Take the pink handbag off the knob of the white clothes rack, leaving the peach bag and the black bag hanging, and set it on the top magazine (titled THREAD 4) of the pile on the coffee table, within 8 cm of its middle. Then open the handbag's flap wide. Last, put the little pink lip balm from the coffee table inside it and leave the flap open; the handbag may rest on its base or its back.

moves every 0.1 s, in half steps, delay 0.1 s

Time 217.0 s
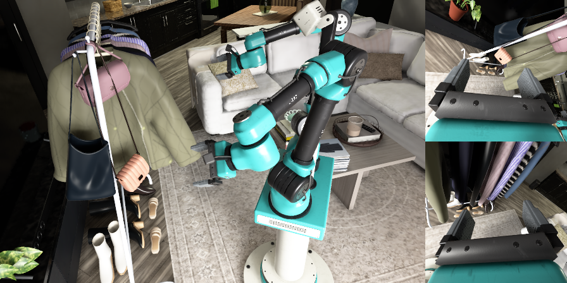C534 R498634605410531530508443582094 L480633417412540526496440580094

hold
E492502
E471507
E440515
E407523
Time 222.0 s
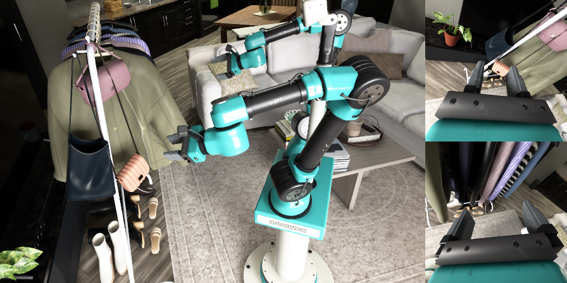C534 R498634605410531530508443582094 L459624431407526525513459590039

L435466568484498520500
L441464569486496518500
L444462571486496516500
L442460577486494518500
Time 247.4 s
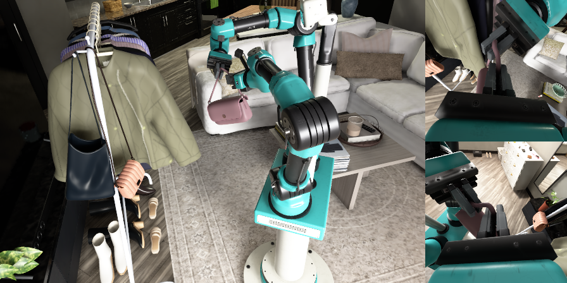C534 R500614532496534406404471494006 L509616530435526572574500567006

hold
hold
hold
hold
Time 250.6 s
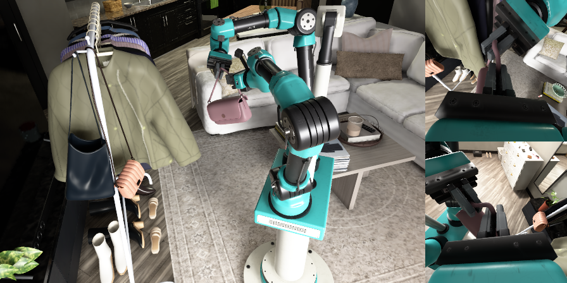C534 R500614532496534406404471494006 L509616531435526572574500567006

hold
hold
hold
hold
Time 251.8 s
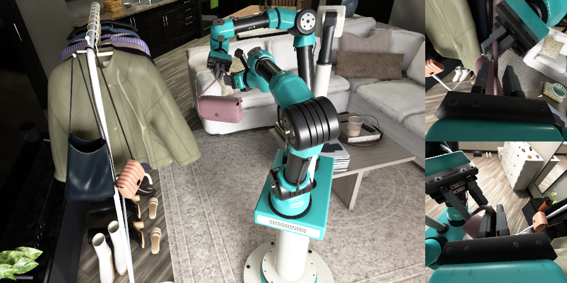C534 R500614532496535406404471494006 L509616531435526572574500567029

L528490470
L539482453
L546478443
L542474431
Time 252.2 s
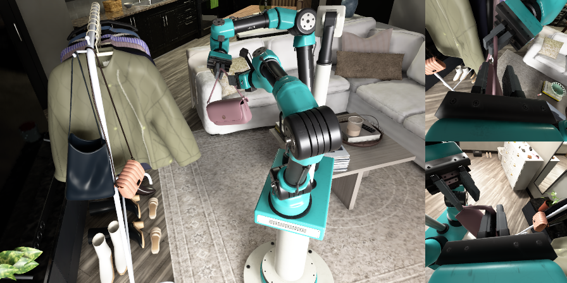C534 R500614532496534406404471494006 L515614525435526572574500567029

L534472425
R496502512497504505500 L522474427
R490506527495510510500 L513476437
R487510538492514515500 L507480451
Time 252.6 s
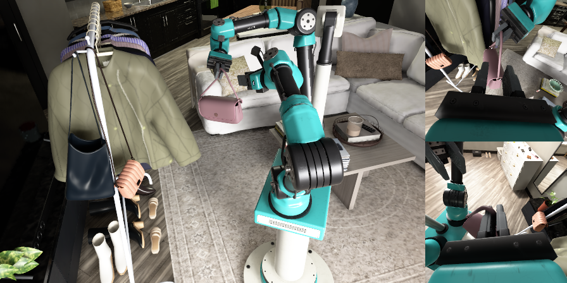C534 R499615533494534406405469495006 L522608509435525572574500567029

R483514546492518520500 L505486465
R481518557492522521500 L503494482
R482520565495524523500
R483522569497526524500
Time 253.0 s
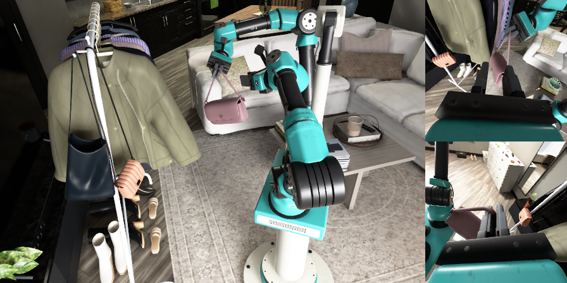C534 R496618543477526406410457509006 L523605501435525572574500567029

R484522573497530524500 L500500500
R485526577499532523500
R488528578503532522500
R492530578506532519500
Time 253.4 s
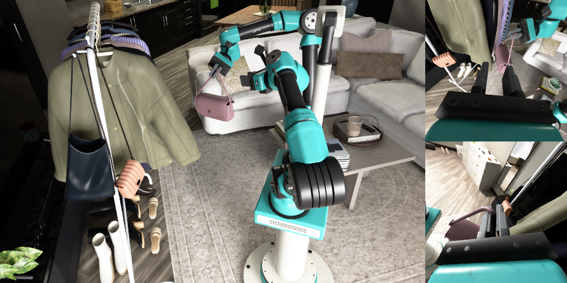C534 R492623559454519413424442528006 L523605501435526572574500567029

R495530580508532516500
R497532581509532516500
R500534582511532513500
R505536585512534511500
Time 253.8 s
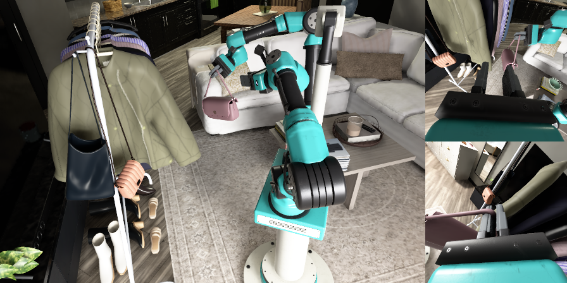C534 R491630576432515428441430541006 L523605501435526572574500567029

R507536586516534510500
R511538585517534507500
R516542585516534505500
R522542585518534503500
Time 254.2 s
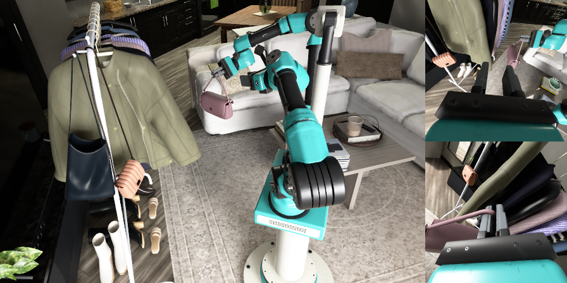C534 R493638595415516449458422545006 L523605501435526572574500567029

R524544585519532500500
R528544585520532496500
R533546586521532493500
R538546582521532493500
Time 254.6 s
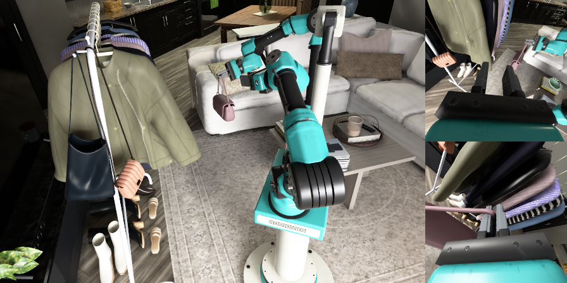C534 R498648614406522474469415543006 L523605501435526572574500567029

R540550582520532491500
R544548580519530487500
R550550580520530483500
R556552579520528483500
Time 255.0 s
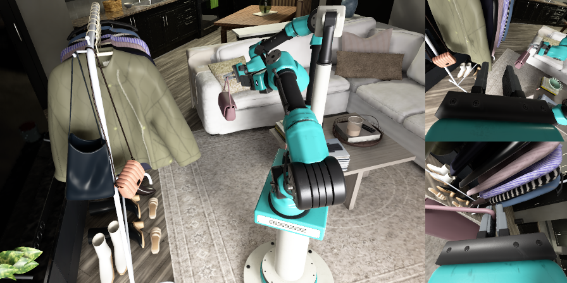C534 R507659632405530500472411536006 L523605501435526572574500567029

R557552578519528481500
R562554574518526477500
R568556572515526476500
R571556569515524474500
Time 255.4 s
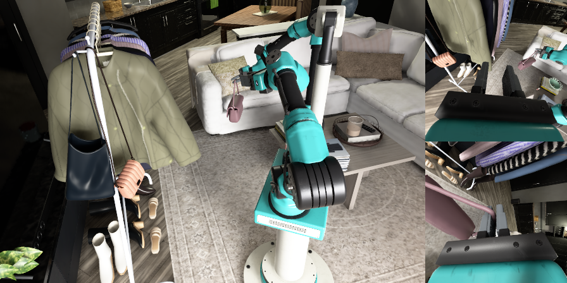C534 R520671649412542524465411529006 L523605501435526572574500567029

R575558568514522472500
R578558563511522471500
R580558558509520470500
R587558553506518468500
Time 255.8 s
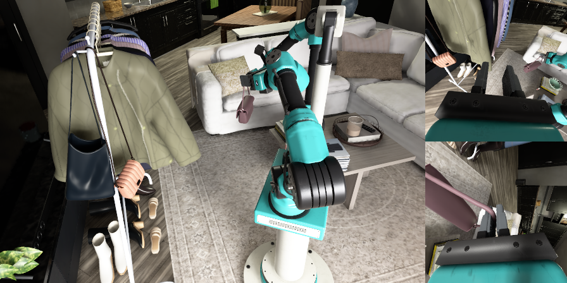C534 R536683663428555542453416528006 L523605501435526572574500567029

R588558549504516467500
R590556544502514468500
R593556539502514468500
R594554534500512468500
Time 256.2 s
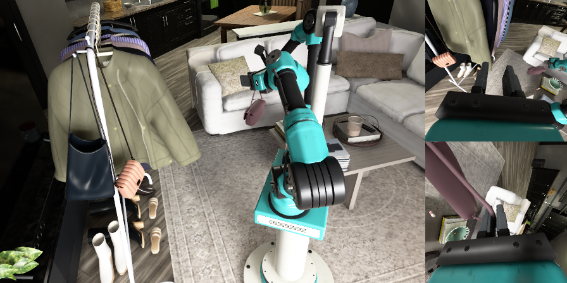C534 R555696674448568552438428531006 L523605501435526572574500567029

R597556531496512468500
R597554527496510468500
R599552524496508468500
R583544517495508472500
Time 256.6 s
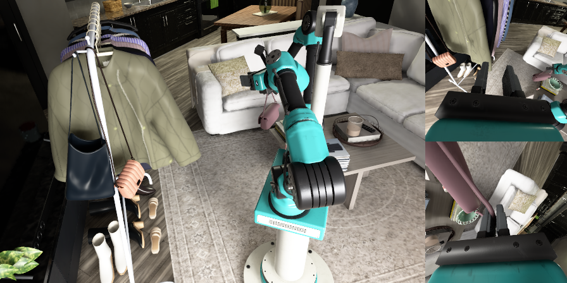C534 R576709681470579554425445538006 L523605501435526572574500567029

R566534510495506478500
R559528506496504480500
R567530505493504479500
R586538505490506476500
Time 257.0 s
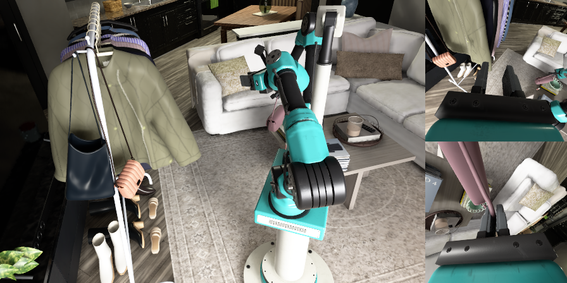C534 R592717684486585551419461543006 L523605501435526572574500567029

R600544503487506473500
R604546497482504472500
R605544493482504470500
R606542488482502472500
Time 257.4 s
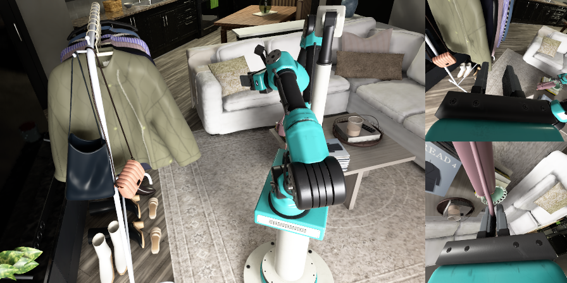C534 R613727684505590543415481549006 L523605501435526572574500567029

R599538486481502475500
R589534483480502477500
R578530481482500478500
R566524482484500482500
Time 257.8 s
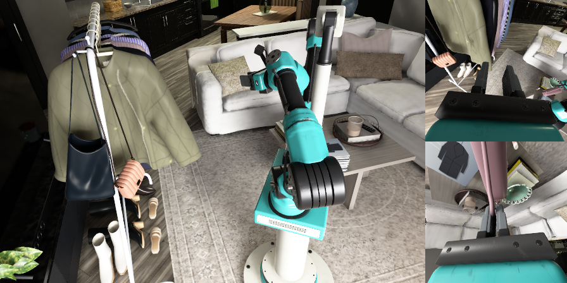C534 R634736681523593530414505551006 L523605501435526572574500567029

R552518485487502487500
R539514489491502490500
R525510494494500494500
R511502496
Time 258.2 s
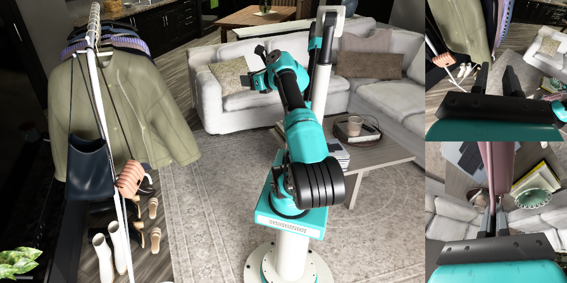C534 R646741677533592520416519551006 L523605501435526572574500567029

R501498497499500498500
hold
hold
R500498500
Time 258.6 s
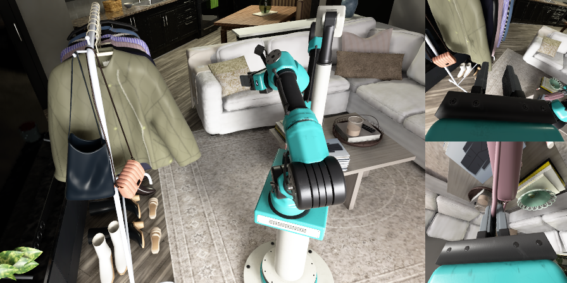C534 R648741677534592519416521550006 L523605501435526572574500567029

hold
hold
hold
hold
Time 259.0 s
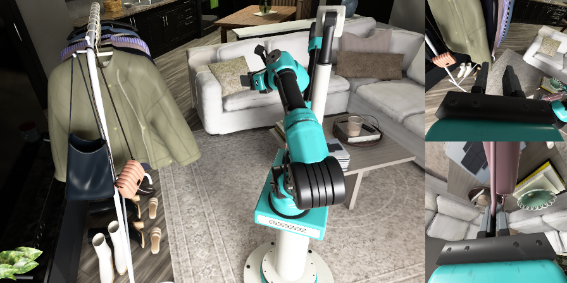C534 R648741677534592519416521550006 L523605501435526572574500567029

R500502500
R503520501
R505540503
R505550503
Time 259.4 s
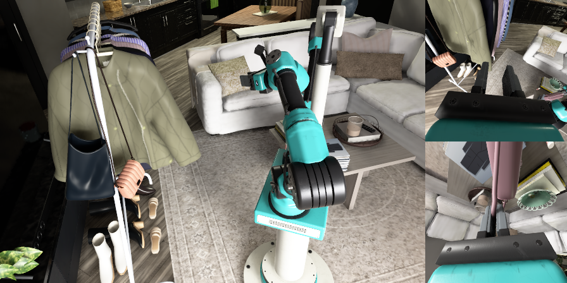C534 R648743677534592519416521550006 L523605501435526572574500567029

R504550501
R506550500
R510546499
R523534492
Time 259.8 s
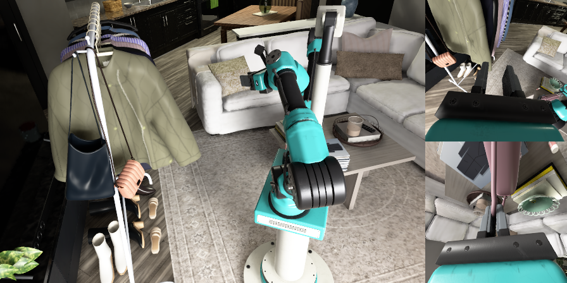C534 R649755677534592519416521550006 L523605501435526572574500567029

R537518484
R545510477
R545506477
R547504476
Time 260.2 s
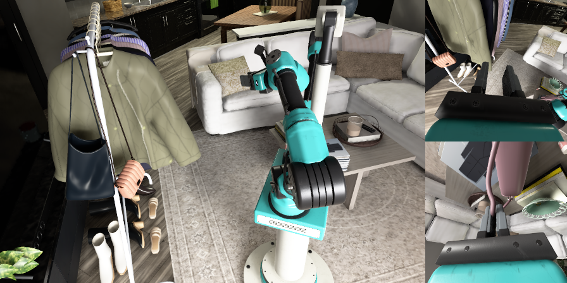C534 R657760674534592519416521550006 L523605501435526572574500567029

R547504476
R547506476
R547508476
R547512476
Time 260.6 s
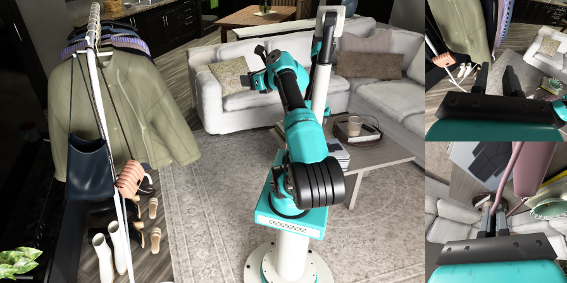C534 R667761669534592519416520550006 L523605501435526572574500567029

R546514479
R546516479
R545516477
R545516477
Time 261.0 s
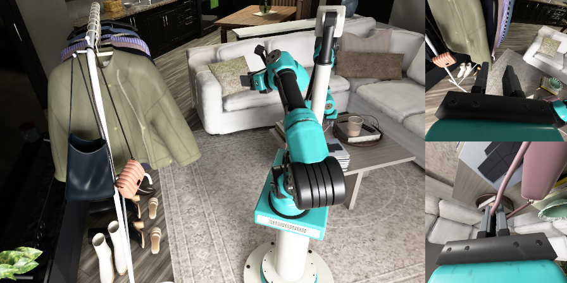C534 R677764664534592519416520550006 L523605501435526572574500567029

R544518479
R542520480
R539520479
R525526485
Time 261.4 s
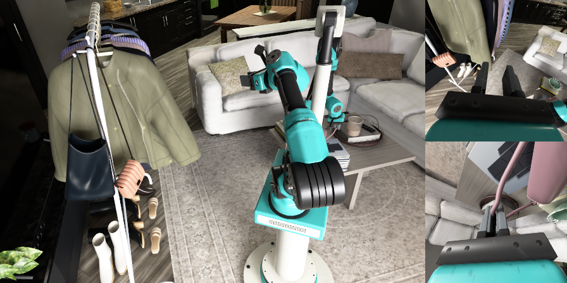C534 R686768660534592519416520550006 L523605501435526572574500567029

R513532494
R504534499
R502534499
R502534499
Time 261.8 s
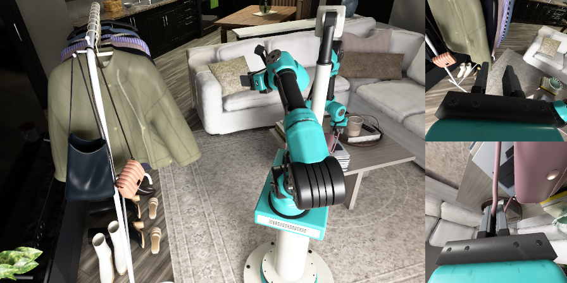C534 R690774658534592519416521550006 L523605501435526572574500567029

R504536499
R505546496
R509554495
R509550495
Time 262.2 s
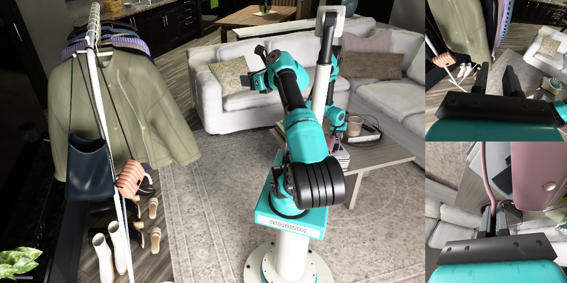C534 R691783657534592519416521550006 L523605501435526572574500567029

R507540496
R504524499
R502508499
hold
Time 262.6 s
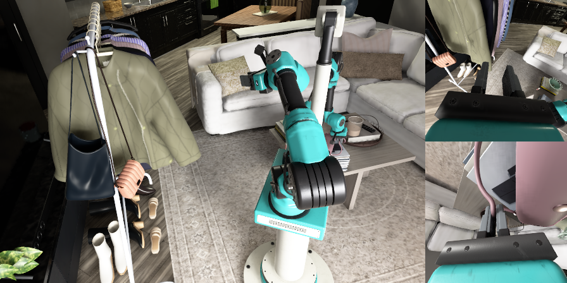C534 R692792656534592519416521550006 L523605501435526572574500567029

hold
R500498500500500500512
hold
R500500500
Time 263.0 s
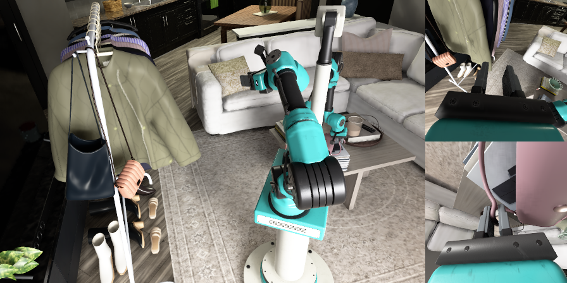C534 R692792656534592519416521550016 L523605501435526572574500567029

hold
R500496500
R500474500
R498452501
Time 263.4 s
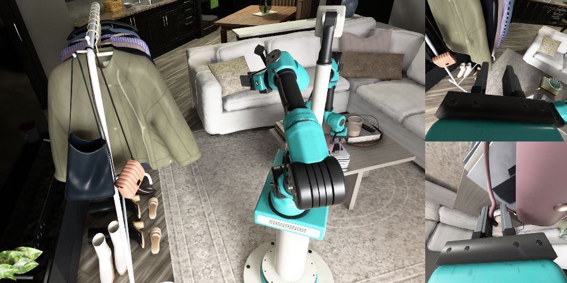C534 R692791656534592519416521550018 L523605501435526572574500567029

R492444503500500506500
R485452505501500515500
R474476511497500522500
R461500515492500528500
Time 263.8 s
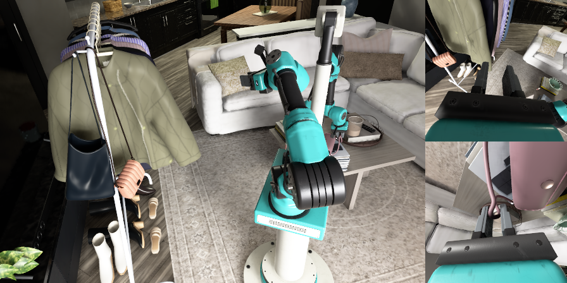C534 R690780657527594519415515550018 L523605501435526572574500567029

R449512519487500530500
R439514520479500526500
R432516525474498523500
R428516526471498520500
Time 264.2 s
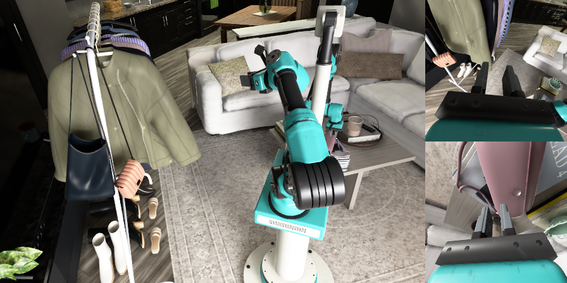C534 R679783661508599507413503550018 L523605501435526572574500567029

R434514524468498513500
R445512518468496504500
R460510513472494497500
R473506509478494490500
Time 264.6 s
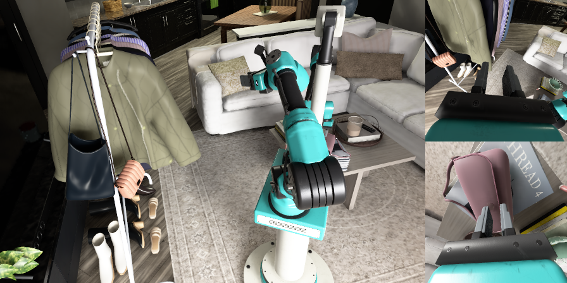C534 R666785666500599483412508546018 L523605501435526572574500567029

R483504506484496489500
R487502504491498490500
R494502502496498493500
hold
